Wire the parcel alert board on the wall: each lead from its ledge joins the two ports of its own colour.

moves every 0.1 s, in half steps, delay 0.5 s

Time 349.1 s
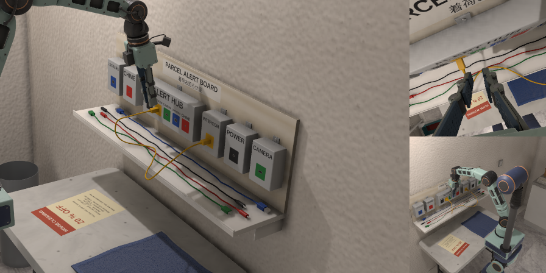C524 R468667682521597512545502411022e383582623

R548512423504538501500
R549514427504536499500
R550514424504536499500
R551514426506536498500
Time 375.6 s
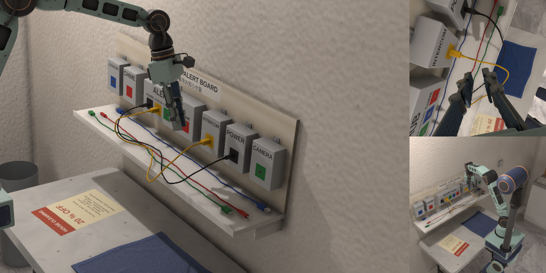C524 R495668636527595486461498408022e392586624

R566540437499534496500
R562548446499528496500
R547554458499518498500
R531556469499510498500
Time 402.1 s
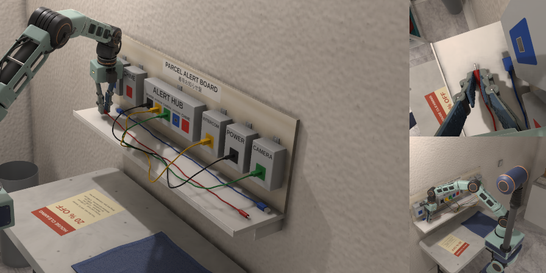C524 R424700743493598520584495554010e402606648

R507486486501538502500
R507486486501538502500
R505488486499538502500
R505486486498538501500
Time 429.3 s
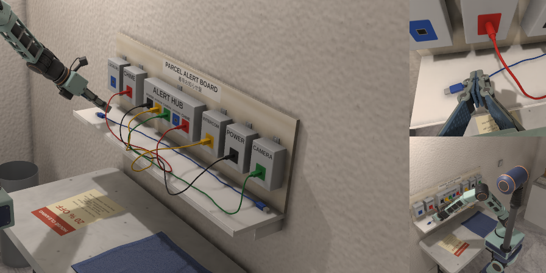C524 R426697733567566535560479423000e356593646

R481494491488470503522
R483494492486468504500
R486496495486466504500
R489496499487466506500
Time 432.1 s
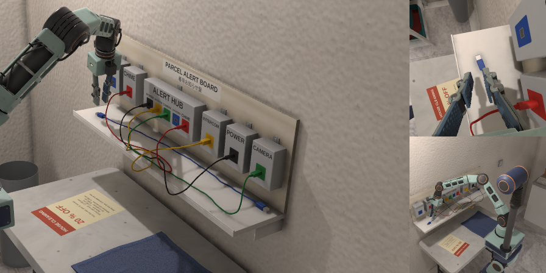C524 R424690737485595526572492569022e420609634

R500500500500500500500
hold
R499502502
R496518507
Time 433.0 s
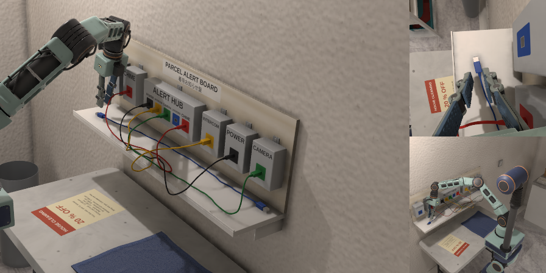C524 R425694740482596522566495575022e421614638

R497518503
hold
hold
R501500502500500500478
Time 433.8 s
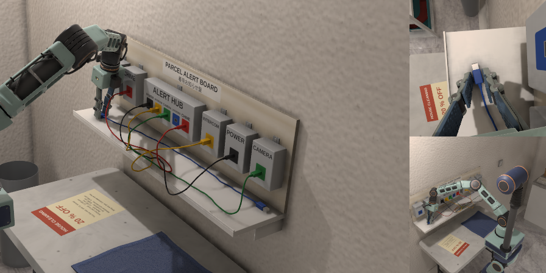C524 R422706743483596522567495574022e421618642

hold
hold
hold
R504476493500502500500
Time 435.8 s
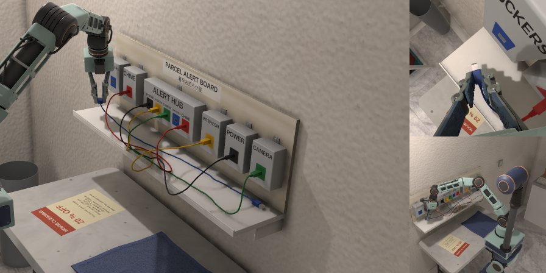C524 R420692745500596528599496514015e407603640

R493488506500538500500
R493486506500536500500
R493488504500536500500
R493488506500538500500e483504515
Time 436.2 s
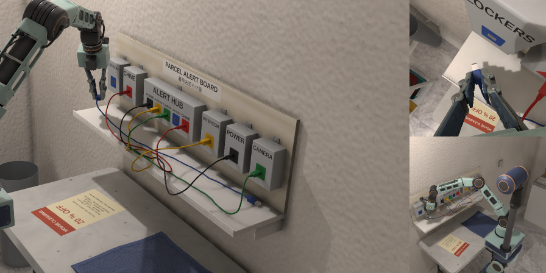C524 R418690746507596527599496486015e401600642

R493488506500538500500e484506517
R493488506501538502500
R491488506501538502500
R493488504500538500500
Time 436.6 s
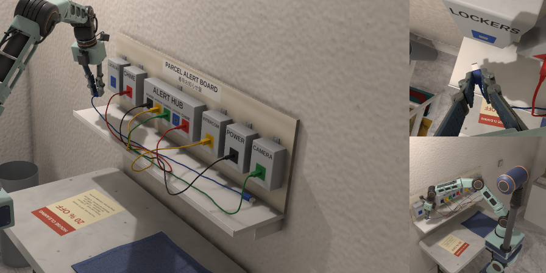C524 R417687747514596524591496459015e395599645

R495488505498536501500
R505484511498528501500
R517480518500518500500
R527484522500510500500
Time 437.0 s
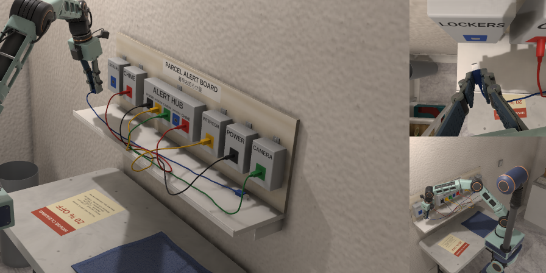C524 R416684748520596519576497435015e391601648

R528494519
R518500514
hold
hold
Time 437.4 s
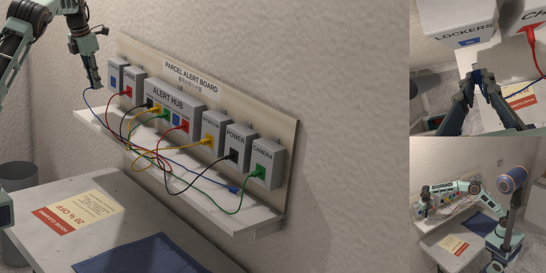C524 R416681751523596514561497420015e388605654

hold
R505500503501500498500
R508500506501500496500
R508500508
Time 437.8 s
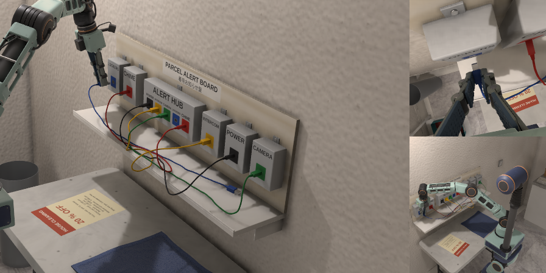C524 R420680754523596513559496419015e389609657

R510502508
R512502507
R512500507
R511498510
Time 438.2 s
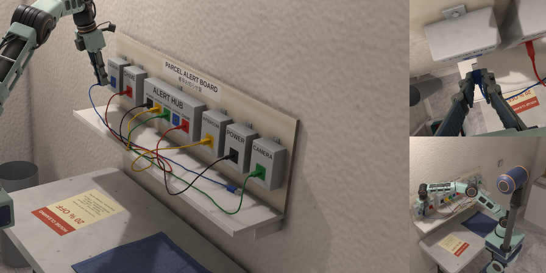C524 R421680754525596514559496420015e389610657

R510500508
hold
hold
hold
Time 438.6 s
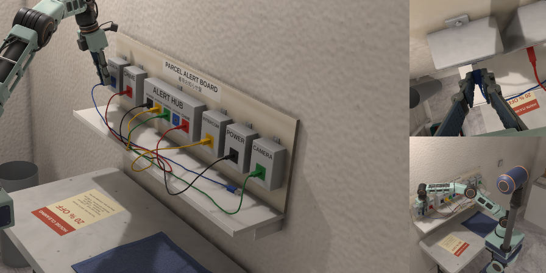C524 R424680756525596514559496420015e390612659

R511500510501500498500
R516500512
R518500514
R518500514503498497500
R521500517505500495500
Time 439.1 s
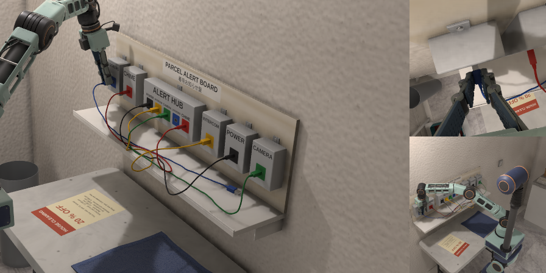C524 R424680756525596513559495420015e390614661

R524500518
R526500518
R523500517
R516500512
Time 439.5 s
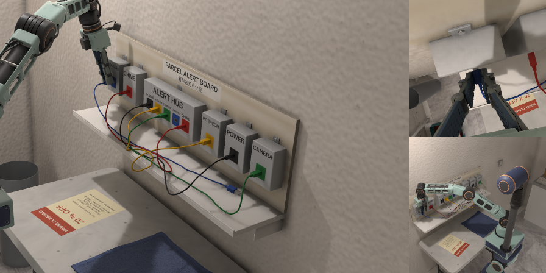C524 R425680757525596512559495420015e390617663

R505500503503498497500
R500500500
R498498499502500499500
R498498499
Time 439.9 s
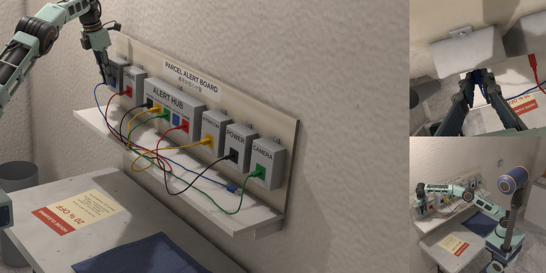C524 R425680757525596511559494419015e390619664

hold
hold
R498498499500500500510
R497498497500500500507
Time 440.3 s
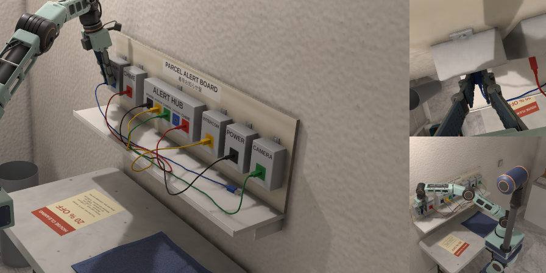C524 R426680758526596513560495420015e390616662

hold
R500500500
R498490499
R493466489
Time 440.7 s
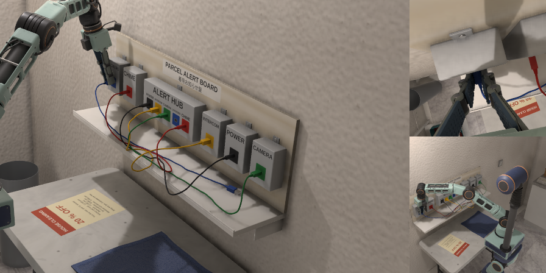C524 R426680758526596513559495420016e390615661

R504456468
R529468438499500498500
R550486416499500496500
R558496408498500494500
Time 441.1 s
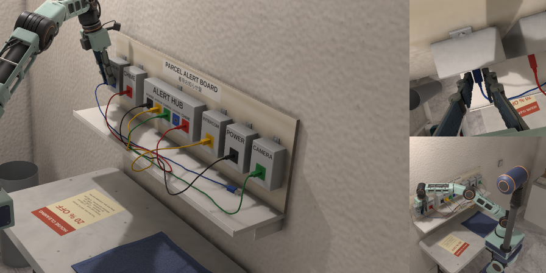C524 R425679757526596513559495420022e390615661

R560500407498498494500
R561502405498498494500
R560502407499500496500
R560500407499500496500
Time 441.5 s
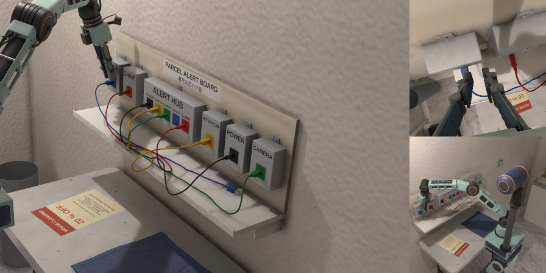C524 R431672746528595513559494420022e391602650

R560500407498500494500e504468437
R560502407498500494500
R560502407499500496500
R560500409499500496500
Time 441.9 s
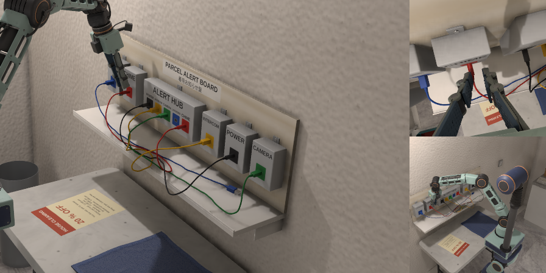C524 R444673725532594514560492420022e392591634

R560500407498500494500
R562502407498498494500
R560500407498498494500
R560500407498500494500
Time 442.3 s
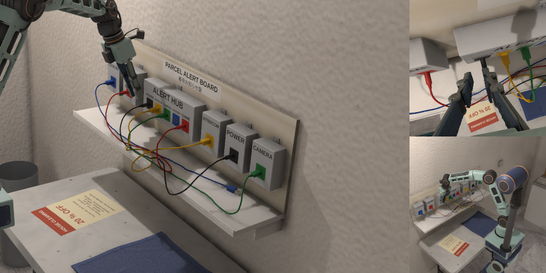C524 R458673705535593514560489421022e392584621

R558502408498500494500
R560502409498500494500
R560500409499500496500
R560500407499500496500
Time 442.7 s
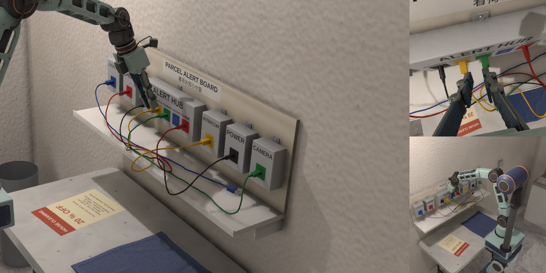C524 R471673685539591514560487421022e390581611

R560500407500500494500
R560500407500500494500
R560502409498498494500
R562506409498498494500
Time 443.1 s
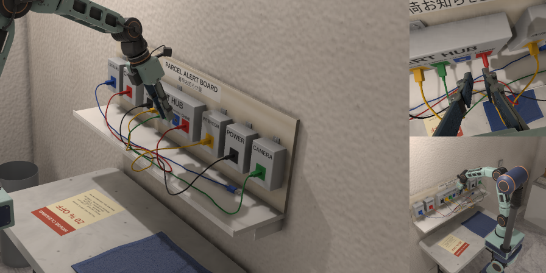C524 R483673668542590514560484422022e390580606

R561514419498500494500
R557528441
R553544465499500498500
R546554486
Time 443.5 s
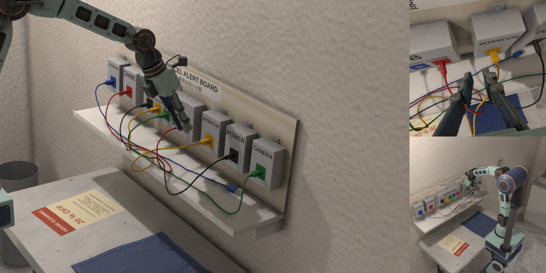C524 R498673645545588514560482422022e392579599

R539560500
R536560509
R534558510
R527548507
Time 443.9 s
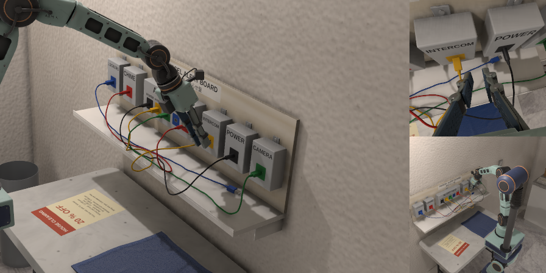C524 R511679632547587514560480422022e401583596

R518528504
R505512503
hold
hold
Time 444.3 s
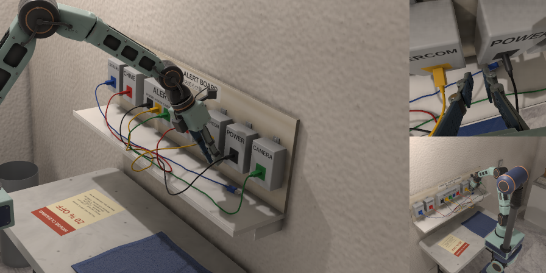C524 R518691633547587514560480422022e410587597

hold
R511518501499500498478
R522534504
R524540506501502498500
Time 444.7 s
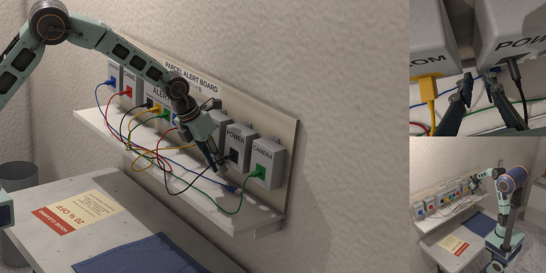C524 R521696634548587514560480422022e415591599

R519532503
R503522497
R492512492
R476506482
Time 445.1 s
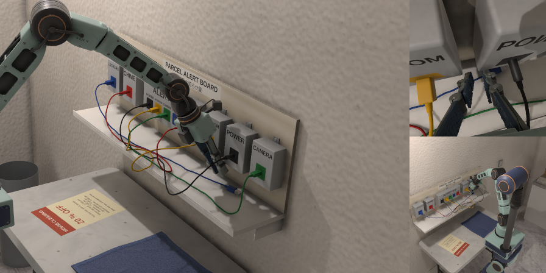C524 R523700634548587514560479422010e418593600

R467502476
R461500471
R459498470
R469484477
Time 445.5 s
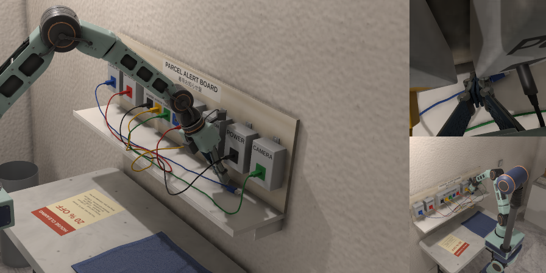C524 R525705634549586514559479422000e421595600

R482470486
R487464491
R487468491
R492480494
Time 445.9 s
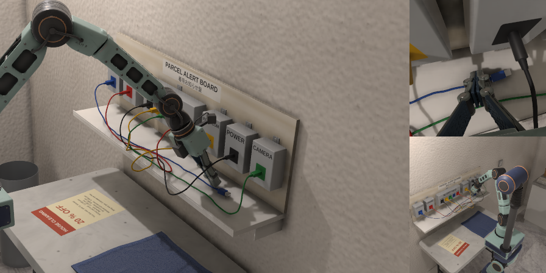C524 R517705628549586514559479422000e415591597

hold
hold
R500500500
R498496499
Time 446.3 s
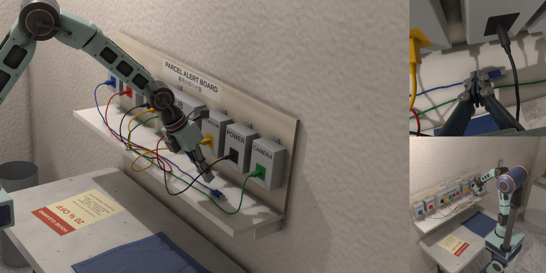C524 R514699625549586514559479422000e411588595

R487478497
R476458494500500500522
R467444492500506500500
R469444492502512501500
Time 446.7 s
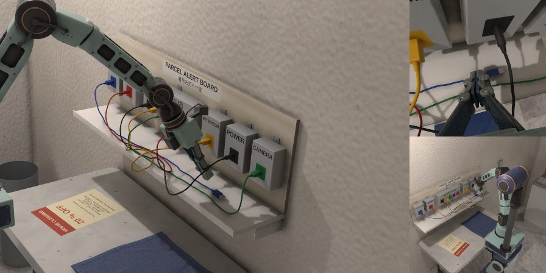C524 R513698625549586514559479422000e409587594

R483460498505522503500
R498480501507532504500
R507490502507536504500
R507494502507536502500
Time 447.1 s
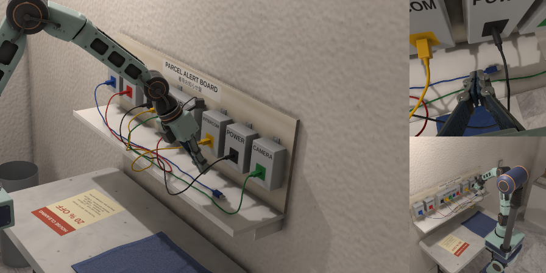C524 R508689623550586513557479421009e401583593

R505494503507536502500e507504519
R507494504507536502500
R509494502507538504500
R507494504507536504500
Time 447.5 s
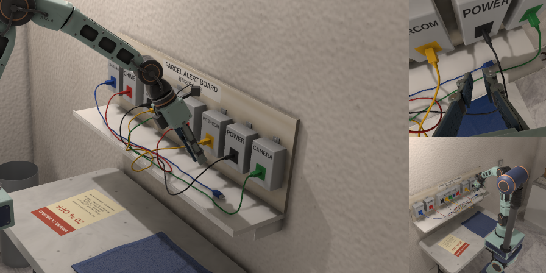C524 R507683623550586507540484410022e397581597

R505494505507536502500
R505494503507536502500
R505492503507536504500
R505494503507536504500
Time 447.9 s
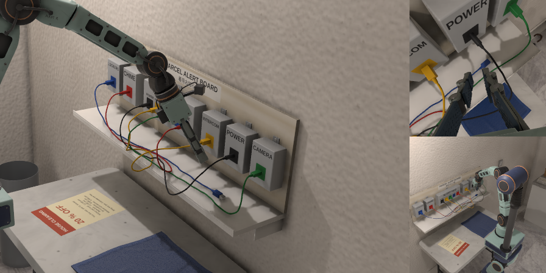C524 R508682624548587498514490402022e398582601

R505496505507536502500
R507494504507536502500
R507494504507536502500
R507494502507536504500
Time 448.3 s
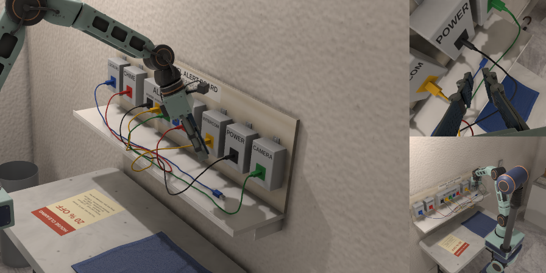C524 R509680625544589490487495401022e401584606

R505494505507536504500
R505494503507534502500
R505494505507534502500
R507500502507534502500
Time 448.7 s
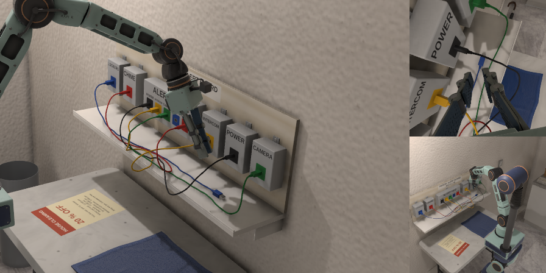C524 R511679625539591483461500408022e405587611

R512518499507532502500
R516540491505526503500
R519554487502516501500
R519560485502508499500
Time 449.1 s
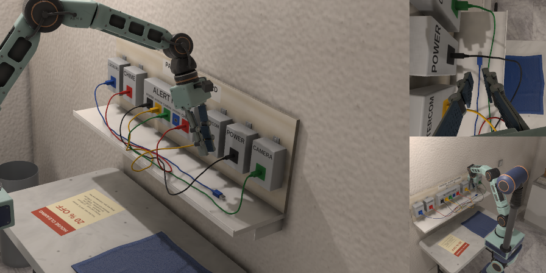C524 R512678626531593479438503422022e409590614

R515554486
R511542489
R507524494
hold
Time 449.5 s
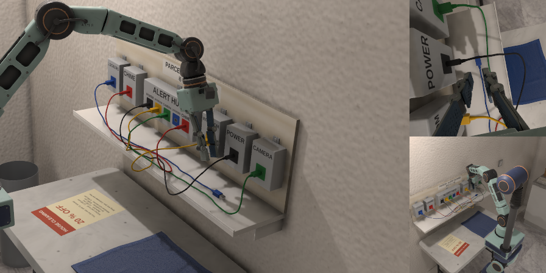C524 R515685625525594477424504435022e416596617

hold
hold
R504516493
R508532485
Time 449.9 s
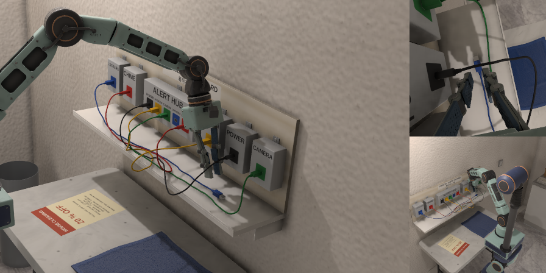C524 R518694623525594477423505436022e419599618

R512540482
R511536487
R508532492
R507526494
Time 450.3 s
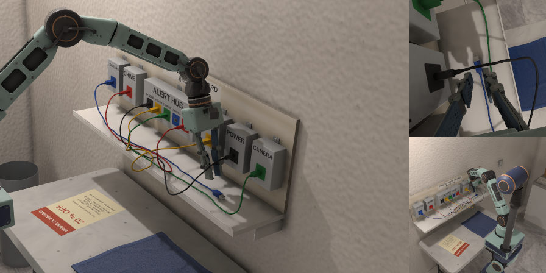C524 R518695622526594477423505436022e420599618

R505516495
hold
hold
R500500500498500501478
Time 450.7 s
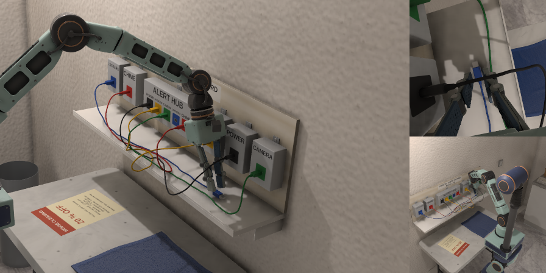C524 R520703619525594477423505436022e423602617

hold
hold
hold
hold
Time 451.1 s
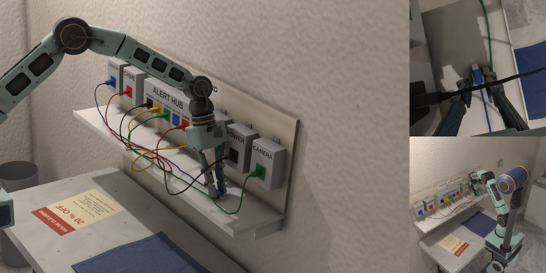C524 R521705618525594477423505436022e424604618

hold
hold
hold
R493476506
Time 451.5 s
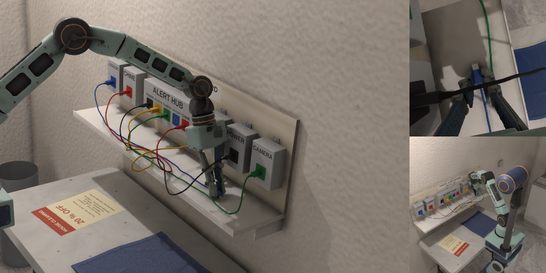C524 R521705618525594476423504436015e424604618

R487452512500498500500
R477438516500496500500
R472438518500492500500
R460432519500484500500
